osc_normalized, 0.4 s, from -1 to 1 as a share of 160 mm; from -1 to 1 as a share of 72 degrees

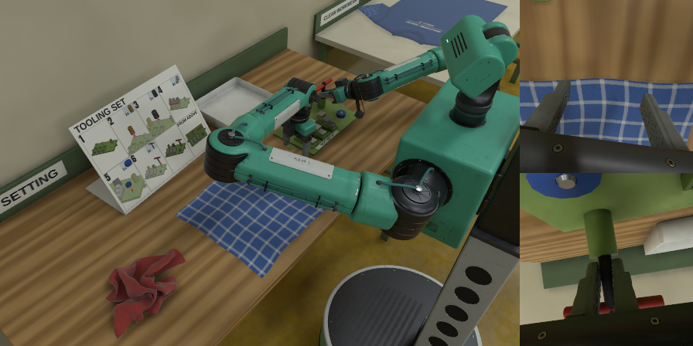R 594 -330 76, 86 -10 -50, 12 99 1, 13. L 486 34 112, 1 0 -100, -97 23 -1, 73. Base. Camera -62 946 1023, 43 -58 -69, -80 -60 -1

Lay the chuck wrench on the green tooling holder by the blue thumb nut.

[-0.001, -0.006, -0.002, 0.002, 0.003, 0.004, 0.42, 0.000, 0.000, 0.000, 0.000, 0.000, 0.000, -0.34, 0.000, 0.000, 0.000]
